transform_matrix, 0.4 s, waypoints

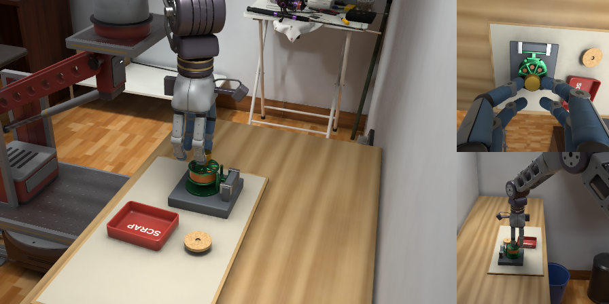R 677 -530 109, 0 0 -100, 9 -100 0, 24, tips 18 -20 147, 18 20 147, -18 18 146, -18 -17 147. Base. Camera 942 -1257 561, -23 83 -51, 96 29 4
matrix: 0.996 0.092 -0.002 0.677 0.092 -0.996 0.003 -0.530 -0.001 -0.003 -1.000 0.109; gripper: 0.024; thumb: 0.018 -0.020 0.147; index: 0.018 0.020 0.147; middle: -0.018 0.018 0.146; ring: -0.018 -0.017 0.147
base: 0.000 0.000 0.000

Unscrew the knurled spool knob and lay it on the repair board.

matrix: 0.638 0.770 -0.003 0.683 0.770 -0.638 0.001 -0.541 -0.001 -0.003 -1.000 0.109; gripper: 0.006; thumb: 0.018 -0.005 0.141; index: 0.018 -0.001 0.139; middle: -0.018 0.001 0.139; ring: -0.018 0.001 0.138
